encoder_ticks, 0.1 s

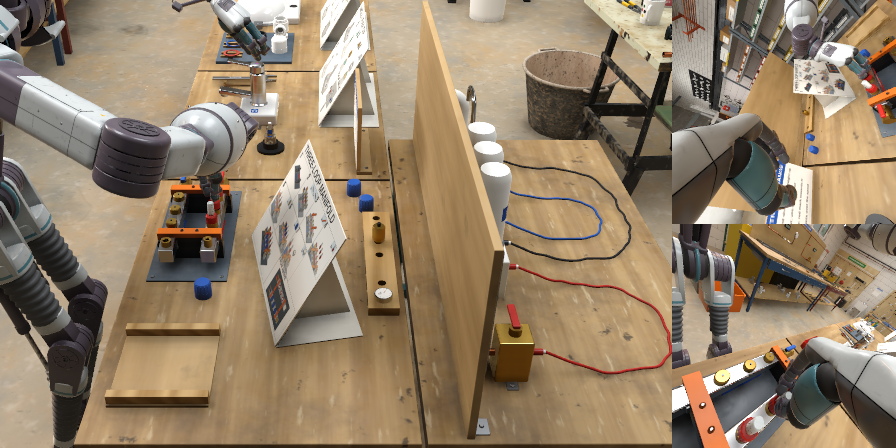R joints 96 41 -108 114 109 -49 -60, 461 -14 131, 0 -2 -100, -50 87 -1, 5, tips 21 44 153, 30 70 154, 5 70 154. L joints 84 93 -76 132 76 -35 -19, 547 367 342, 45 13 -88, -54 83 -15, 36, tips 21 -30 153, 30 -86 154, 6 -86 154. Torso joints 544. Base. Camera 731 -1712 1185, 2 83 -56, 100 -2 1
3135,2511,821,3344,3284,1487,1364,5,21,44,153,30,70,154,5,70,154,3007,3112,1180,3547,2914,1653,1829,36,21,-30,153,30,-86,154,6,-86,154,544,0,0,2048

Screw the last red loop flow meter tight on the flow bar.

3164,2547,774,3405,3150,1620,1621,0,23,53,150,29,65,152,6,67,153,3007,3112,1180,3547,2915,1652,1828,36,21,-30,153,30,-86,154,6,-87,154,543,0,0,2048
